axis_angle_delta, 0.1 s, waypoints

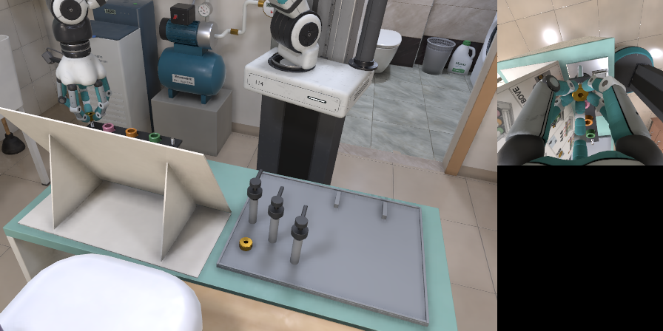R 586 -289 147, 0 0 -100, -63 77 0, 22, tips 0 -19 145, 18 -6 146, 11 16 146, -11 15 146, -18 -6 145. Base. Camera 1134 447 634, -71 -38 -60, -50 86 5

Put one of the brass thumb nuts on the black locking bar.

position: 0.0 0.2 -1.8; rotation: 0.55 -0.14 -0.83 0.6; gripper: 0.8; thumb: 0.0 0.4 -0.2; index: -0.9 0.4 -0.5; middle: -0.4 -0.6 -0.3; ring: 0.5 -0.7 -0.4; little: 0.8 0.3 -0.4
base: 0.0 0.0 0.0
